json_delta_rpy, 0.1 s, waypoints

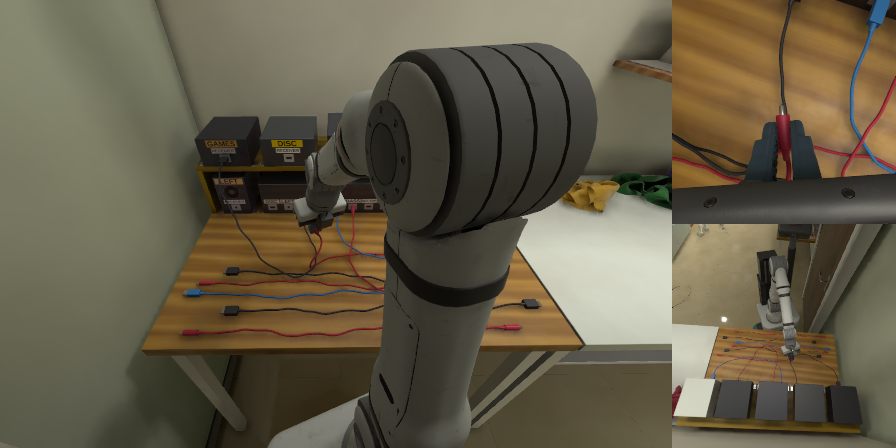R 520 -25 883, 38 3 -93, 6 -100 0, 11. Base. Head -21 41. Camera 2 119 1359, 70 -27 -66, -36 -93 0

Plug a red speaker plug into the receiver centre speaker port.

{"arm": {"position": {"x": 61.6, "y": -27.7, "z": -14.7}, "rotation": {"roll": -0.1, "pitch": -0.3, "yaw": -13.5}, "grip": 0.00}, "base": {"forward": -0.7, "left": 0.0, "turn_left": 0.0}, "head": {"pan": 0.4, "tilt": 0.1}}
